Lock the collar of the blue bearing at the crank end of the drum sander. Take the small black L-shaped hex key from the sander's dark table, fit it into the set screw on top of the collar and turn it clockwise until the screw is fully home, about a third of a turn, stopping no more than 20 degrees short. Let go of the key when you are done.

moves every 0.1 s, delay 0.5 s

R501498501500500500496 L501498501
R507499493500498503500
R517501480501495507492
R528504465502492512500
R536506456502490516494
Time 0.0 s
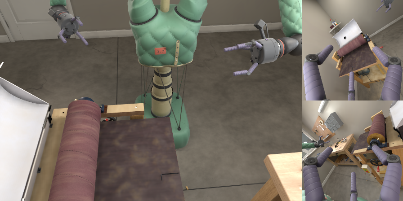C548 R421632466556507417417505445102e414547535 L567616408402507481483518597102e612565492

R540508451502489519500
R541509450501488520496
R540510449500489520500
R540510449499489519496 L500499502
R540511449498490520500
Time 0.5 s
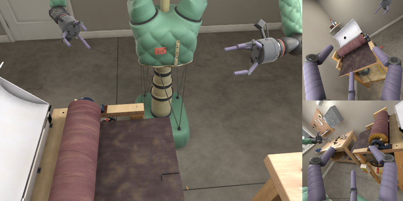C548 R427633458560513421420499439092e415546532 L567616408402507481483518597102e612565493

R540512449497490520496
R540514449496490520500
R539515449496491520496
R539516449495491520500
R539516449494491520495
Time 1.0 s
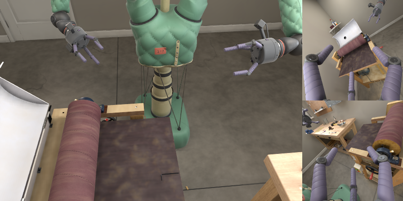C548 R444638436566532432435479427082e421544522 L567616408402507481483518597102e612565493

R539517450493492520500
R538518450492492519496
R538519450492493519500
R537520449491493519496
R538521449490493519500
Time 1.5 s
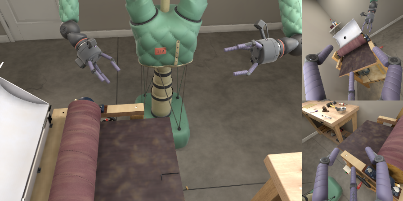C548 R462646411564549440459456420069e429549504 L567616408402507481483518597102e612565493

R537521450490493518496
R537522450489494517500
R536523450489494517496
R537524451488495517500
R536524451487495517496
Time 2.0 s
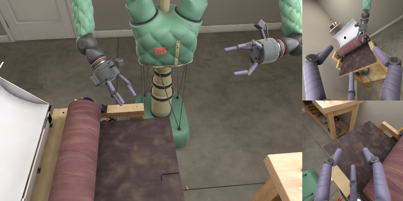C548 R476653391556558441480440422061e437555491 L567616408402507481483518597102e612564493

R536525451487496516500
R535525451486496515496 L500498502
R533524455487496513500
R527521462489497511500
R519514474492498508500
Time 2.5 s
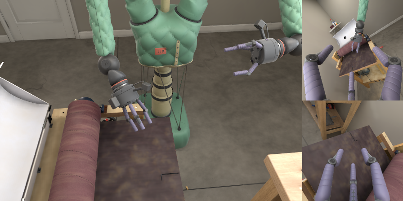C548 R494665367546562436507426433049e453571473 L567616408402507481483518597102e612564493

R510507485
R503502494497500502500
hold
hold
hold
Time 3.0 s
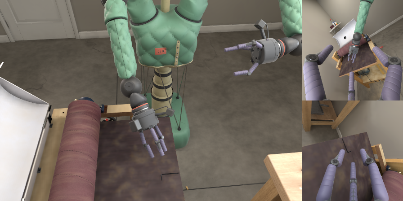C548 R506674350539559429524419446045e465588465 L568616408402507481483518597102e612564493

hold
hold
hold
hold
R499498503
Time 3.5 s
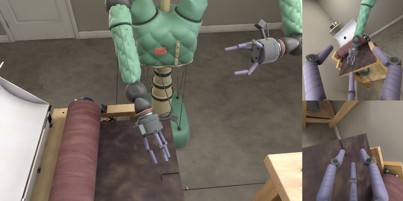C548 R508676347538558427527418449045e468593464 L568616409402507481483518597102e612564493

R499497504
R499497504
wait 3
R503504495
R507509487
R511517479
R513520475
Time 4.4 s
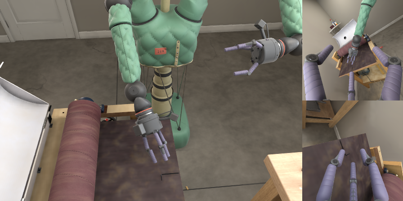C548 R508675347538558427527418449045e468593464 L568616408402507481483518597102e612564493

R513521476500499500500
R511520481
R507517488
R503513495
R500508502
R498504508
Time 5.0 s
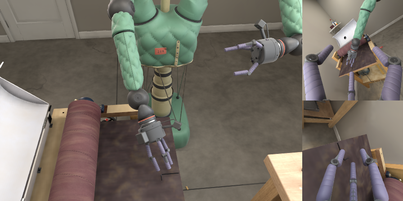C548 R511680340538558428527418449045e471600458 L568616408402507481483518597102e612564493

R498503515501500500500
R498503522503499502500
R497503531506497503500
R497504539508494505500
R496504545510491506500
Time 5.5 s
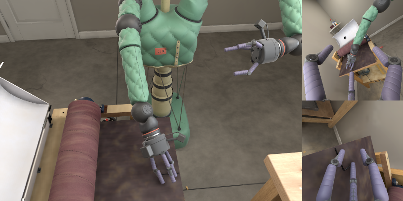C548 R514687334538558428527418449045e477614456 L568616409402507481483518597102e612564493

R495504549511489507500
R493504551512489507500
R492504551512489507500
R491504551512489508500
R490504549511489508500
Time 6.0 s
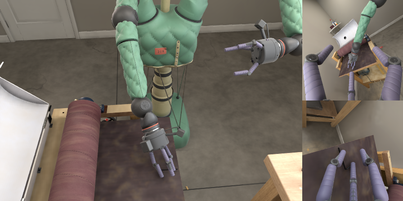C548 R514687343539563432532422446044e472601457 L568616408402507481483518597102e612564493

R489504545510489507500
R489504540508491506500
R490504532506493504500
R493504524504494502500
R495500516
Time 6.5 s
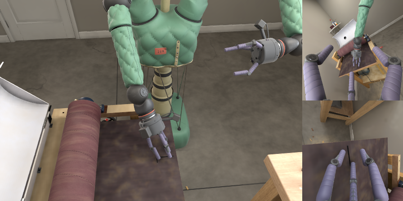C548 R511688360541575447547434442045e467589459 L568616408402507481483518597102e612564493

R499493507
R499480503
R498461503
R495456504
R496470505
